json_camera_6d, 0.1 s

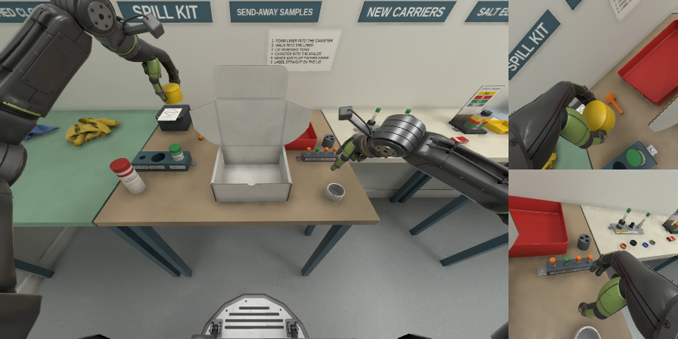R 266 -31 552, -27 53 81, 57 -58 57, 62, tips 15 8 124, 24 85 125, 6 85 126, -10 40 66, -21 39 59. L -247 -230 506, 2 61 79, -16 78 -60, 50, tips 15 -14 124, 24 -79 125, 6 -78 125, -10 -42 56, -22 -42 51. Base. Head 0 46. Camera 1274, 0 -69 -72
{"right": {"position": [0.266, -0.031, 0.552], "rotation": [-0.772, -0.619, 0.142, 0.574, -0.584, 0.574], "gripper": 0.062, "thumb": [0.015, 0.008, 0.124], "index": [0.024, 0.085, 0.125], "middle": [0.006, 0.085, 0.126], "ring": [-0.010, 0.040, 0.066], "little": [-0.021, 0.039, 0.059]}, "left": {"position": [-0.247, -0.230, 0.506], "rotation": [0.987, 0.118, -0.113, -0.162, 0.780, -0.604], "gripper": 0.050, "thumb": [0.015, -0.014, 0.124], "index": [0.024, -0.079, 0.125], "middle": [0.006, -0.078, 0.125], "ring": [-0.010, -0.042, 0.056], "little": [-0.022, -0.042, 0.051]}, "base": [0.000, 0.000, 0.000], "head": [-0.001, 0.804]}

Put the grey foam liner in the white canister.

{"right": {"position": [0.278, -0.072, 0.581], "rotation": [-0.794, -0.565, 0.226, 0.579, -0.586, 0.567], "gripper": 0.062, "thumb": [0.015, 0.008, 0.124], "index": [0.024, 0.085, 0.125], "middle": [0.006, 0.085, 0.126], "ring": [-0.010, 0.040, 0.066], "little": [-0.021, 0.039, 0.059]}, "left": {"position": [-0.247, -0.230, 0.506], "rotation": [0.987, 0.118, -0.113, -0.163, 0.781, -0.603], "gripper": 0.035, "thumb": [0.016, -0.031, 0.122], "index": [0.023, -0.071, 0.124], "middle": [0.006, -0.070, 0.123], "ring": [-0.010, -0.041, 0.057], "little": [-0.021, -0.041, 0.051]}, "base": [0.000, 0.000, 0.000], "head": [-0.002, 0.804]}
